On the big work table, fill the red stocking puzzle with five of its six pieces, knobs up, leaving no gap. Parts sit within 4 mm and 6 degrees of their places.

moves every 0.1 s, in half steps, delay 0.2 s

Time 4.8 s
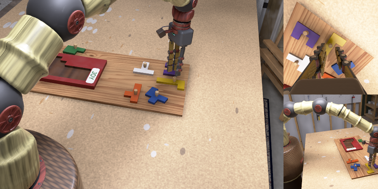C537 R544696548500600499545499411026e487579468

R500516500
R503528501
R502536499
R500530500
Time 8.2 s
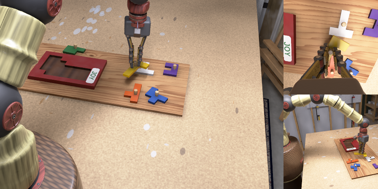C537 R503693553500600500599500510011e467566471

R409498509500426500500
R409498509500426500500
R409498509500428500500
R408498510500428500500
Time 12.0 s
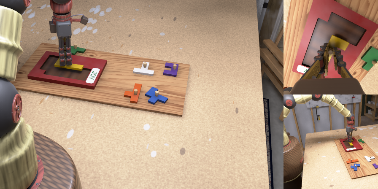C537 R437701561500600500472500596011e431567478

R496508497
R497510499
R501514502
R501516502
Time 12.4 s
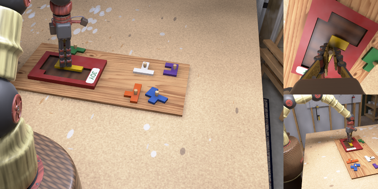C537 R437702561500600500472500596011e431568478

R501512502
hold
hold
hold
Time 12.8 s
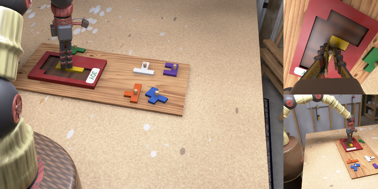C537 R438704562500600500472500596011e432569479

R497504499500500500515
hold
hold
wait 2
R496504497
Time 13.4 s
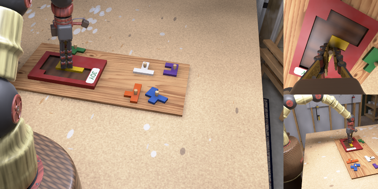C537 R438704562500600500472500596011e432570479

hold
hold
R496490497
R496468497
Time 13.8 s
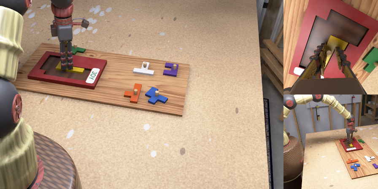C537 R438704562500600500472500596025e432569479

R508454494500504500500
R529458482500510500500
R557476467500520500500
R581490456499528498500
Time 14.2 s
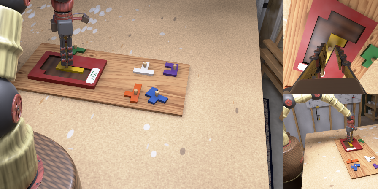C537 R439698561500600500474500596026e432565477

R595500449499532498500
R597500448500532500500
R595502444500532500500
R595500444499534498500
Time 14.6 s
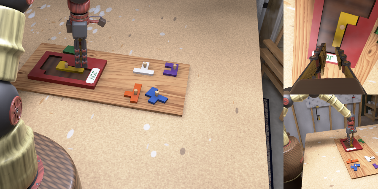C537 R457696552500600500493500600026e440559472

R595500444499534498500
R594502447499534498500
R596504446499532498500
R596506446497532499500
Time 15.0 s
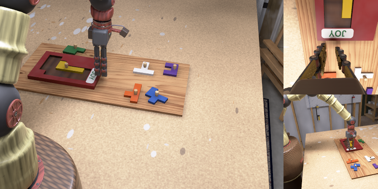C537 R477696540499600501517499599026e451554466

R593506448499532498500
R584508454499530498500
R567510460499524498500
R546514472499518498500
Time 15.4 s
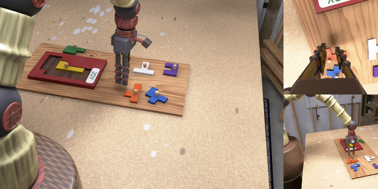C537 R498697530499600500539500592026e462553461

R525512484499510498500
R510506493499504498500
hold
hold
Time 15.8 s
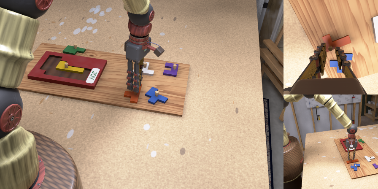C537 R507699525499600500549500587026e469554458

hold
R493516499
R493528499
R493534499
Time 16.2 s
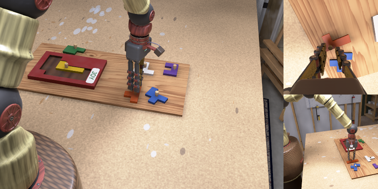C537 R507699525500600500549500587026e469554458

R496526502
R496518497
R496506497
hold
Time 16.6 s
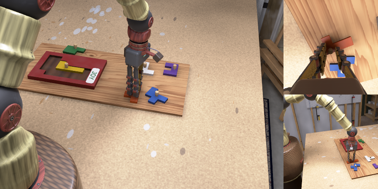C537 R507705525500600500549500587026e470558460

hold
R496500500500500500474
hold
hold
hold
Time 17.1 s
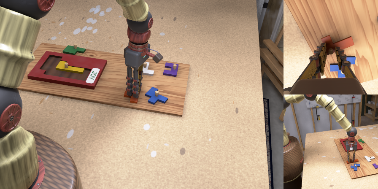C537 R507705524500600500549500587026e470558461

hold
hold
hold
hold
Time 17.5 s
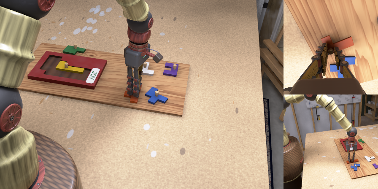C537 R507705524500600500549500587015e470558461

hold
hold
R497496499
R497470499
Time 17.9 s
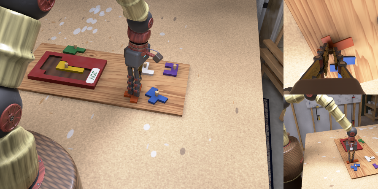C537 R507705524500600500549500587012e470558461

R494442501500502500500
R475436507500514500500
R449452513500530500500
R421478524499548498500
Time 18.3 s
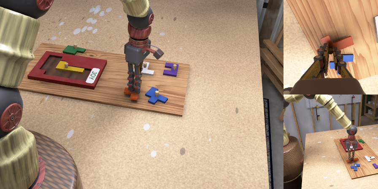C537 R507699525500600500550500587011e468554458

R402494531498560501500
R394502532498566501500
R394502532501566502500
R395500531501566502500
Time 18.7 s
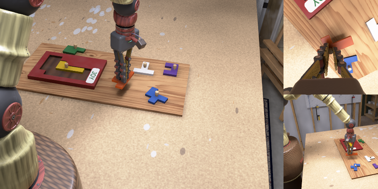C537 R493693529501600500574500568011e460550459

R395500531501566502500
R394496534501568502500
R394498532500568500500
R394498532500568500500
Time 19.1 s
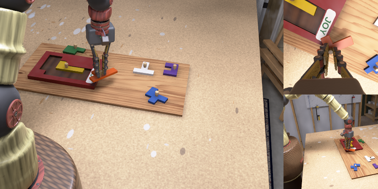C537 R471693536500600500596500527011e449550463

R395500531501566502500
R404500530501560502500
R414502525501554502500
R436504519501542502500
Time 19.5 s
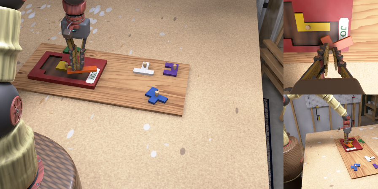C537 R450692543501600500598499479011e437551466

R457508511501530502500
R477512507
R490518502500506500500
R496516500
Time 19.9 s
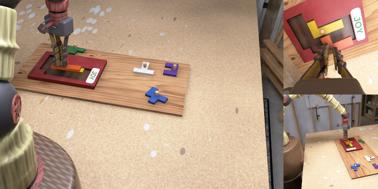C537 R436693547500600500587500450011e431553468

hold
hold
hold
R499518498
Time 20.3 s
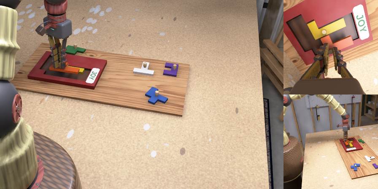C537 R435695548500600500585500448011e430555470

R501532502500502500500
R501534502
R499520503
R497510499502500499500
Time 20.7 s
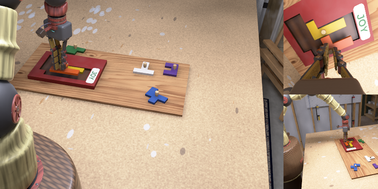C537 R436698547500600499585500447011e430557471

R496506497
R496506497
R497510499
R497514499
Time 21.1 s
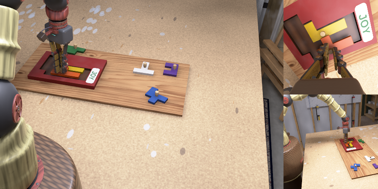C537 R436701548500600500585500447011e431559472

R497518499
R497516499
hold
hold
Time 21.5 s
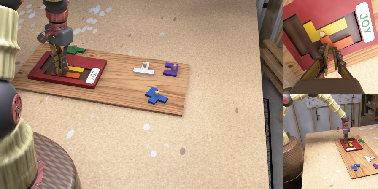C537 R436703548500600501585501447011e431560472

R496490497
R496474497
R496472500
hold
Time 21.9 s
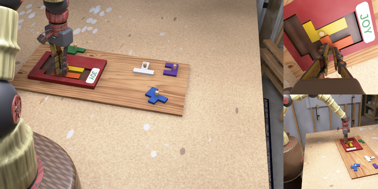C537 R436703548500600500585501447011e431560472

hold
hold
hold
hold
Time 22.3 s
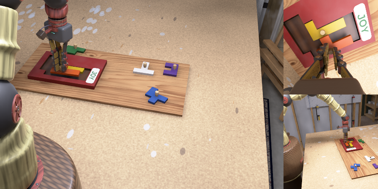C537 R436699548500600500585500447011e431557471

R497500499492502502500
R498500501484504503500
R499502503479506503500
R498504501481504502500
R497502499487502501500
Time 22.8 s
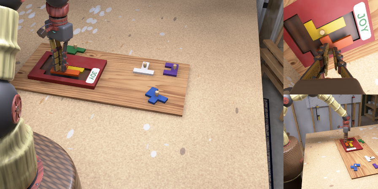C537 R436698548499600495584498446011e431559473

hold
hold
hold
hold
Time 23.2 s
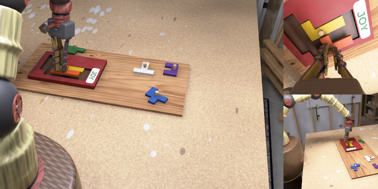C537 R436699548497599485583494445011e432564476

hold
R498504501
R498504501
hold
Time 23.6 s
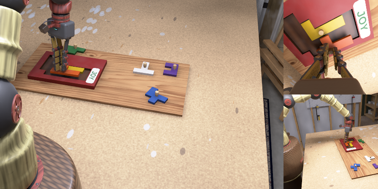C537 R436699548497599485583494445011e432564476

hold
hold
R497504499
R496506500500502500500
R496510500
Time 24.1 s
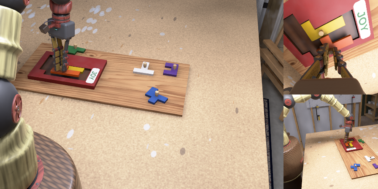C537 R436699548497599485583494445011e432564476

R497512499
R496512497
R497510499
R496508500
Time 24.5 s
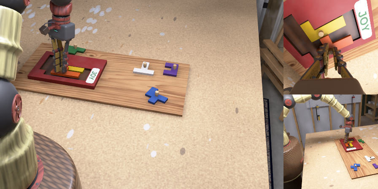C537 R436701548497599485583494444011e432565477

R497510499
R497516499
R497522499
R497524499
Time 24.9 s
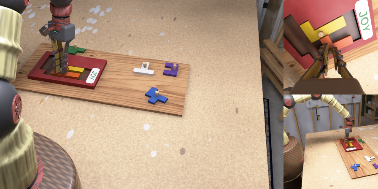C537 R436702548497599486583495444011e432566477

hold
hold
R497502499
R497486499
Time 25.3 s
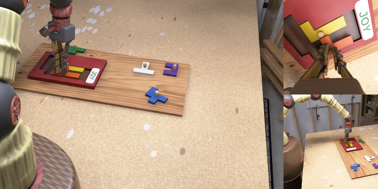C537 R436702548496599487583496444011e432566477

R497484499
hold
R495496494
hold
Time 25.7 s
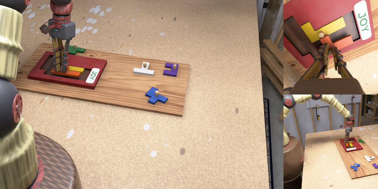C537 R436700549497599485583494444011e432565477

hold
hold
R497502499
R496504497
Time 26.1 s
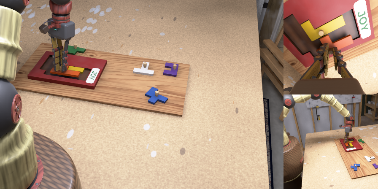C537 R436699548497599485583494444011e432564477

R496508497
R495512498
R496512500
R497508499
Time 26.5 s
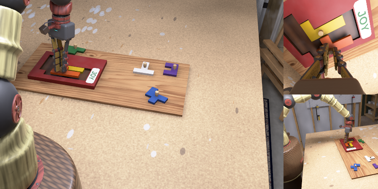C537 R436700548497599485583494444011e432565477

R497506499
R497508499
R497514499
R497520499
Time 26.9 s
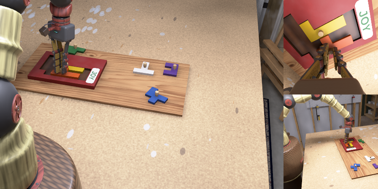C537 R436702548497599486583495444011e432566477

R498514501
hold
hold
R496504497499498498515
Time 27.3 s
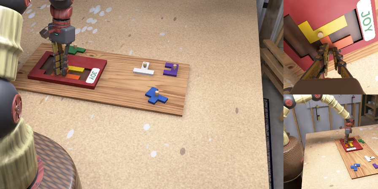C537 R436704548496599486583495444011e432567478

hold
hold
hold
hold
R495506498500500500500
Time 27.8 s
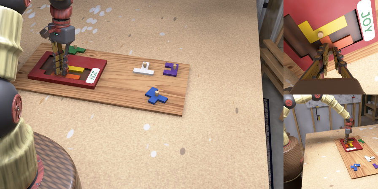C537 R436704548497599486583494445015e432567478

R496494497
R496470497
R511454504
R536456510504500498500
